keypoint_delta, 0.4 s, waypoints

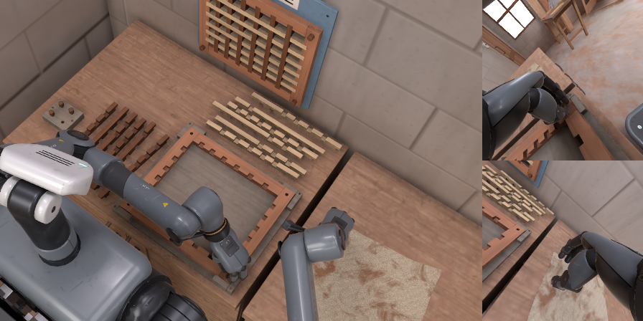R 294 1275 511, 0 100 0, 57 0 82, 40, tips 17 18 123, 26 75 125, 6 75 125, -13 40 66. L 59 1342 435, 1 100 -1, -72 1 70, 3, tips 17 -38 123, 24 -57 124, 6 -57 124, -14 -43 56. Base. Camera 2264, 6 87 49, 100 -7 0

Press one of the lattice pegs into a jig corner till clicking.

R501501500503500504498500497t500500500i500500500m500501500r500500499 L501515501500500497494501503t505465482i499517492m500517491r500500500 B500500500
